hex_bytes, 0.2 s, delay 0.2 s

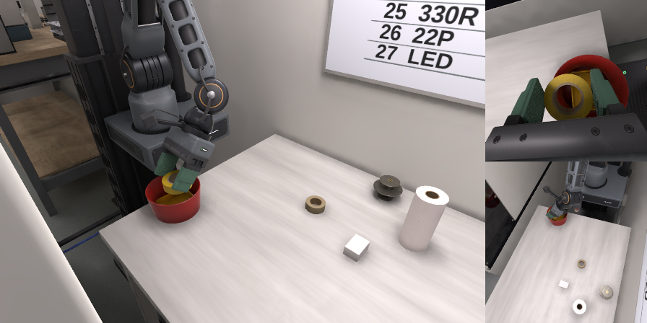R -161 375 500, -48 76 -44, -67 0 74, 61. Camera 483, -2 56 83, 100 3 0

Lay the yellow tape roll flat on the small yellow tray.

7F283481E80080080066A
